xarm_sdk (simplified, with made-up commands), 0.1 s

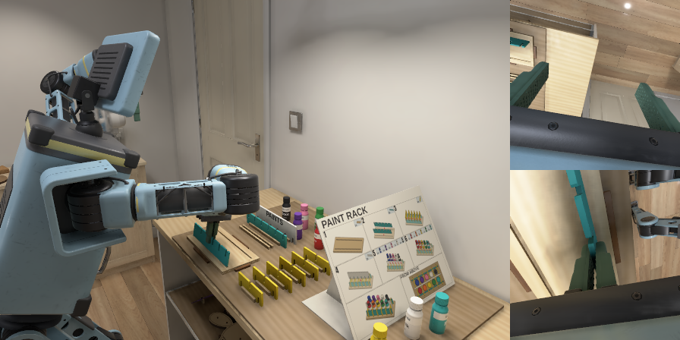R 418 -78 61, -21 -1 -98, -98 -1 21, 5. L 303 309 445, 0 0 -100, 0 100 0, 110. Base. Camera -34 -1067 651, 52 80 -30, 84 -55 -1
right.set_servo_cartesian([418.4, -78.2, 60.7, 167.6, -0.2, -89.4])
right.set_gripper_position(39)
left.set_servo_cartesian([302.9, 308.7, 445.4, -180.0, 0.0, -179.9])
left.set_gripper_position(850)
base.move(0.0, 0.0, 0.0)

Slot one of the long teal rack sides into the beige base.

right.set_servo_cartesian([419.2, -78.4, 56.9, 168.0, 0.0, -90.0])
right.set_gripper_position(0)
left.set_servo_cartesian([302.8, 308.9, 445.6, -179.9, 0.0, -179.9])
base.move(-0.1, -0.1, 0.0)
